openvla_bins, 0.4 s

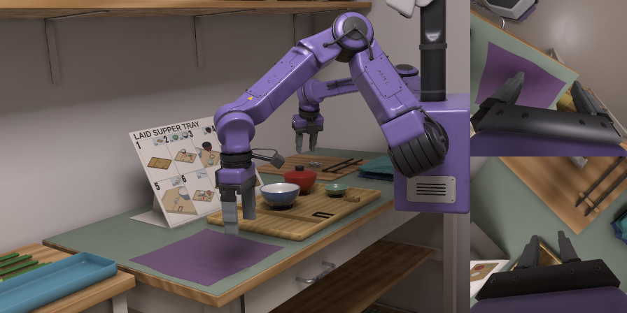R 240 -30 1966, -2 85 52, 97 -11 22, 38. L 12 139 1233, 7 98 20, -37 21 -91, 94. Base. Camera 1304, -7 -98 -20

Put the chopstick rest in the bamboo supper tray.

147 121 197 99 83 107 103 128 128 128 128 128 128 255 128 128 128
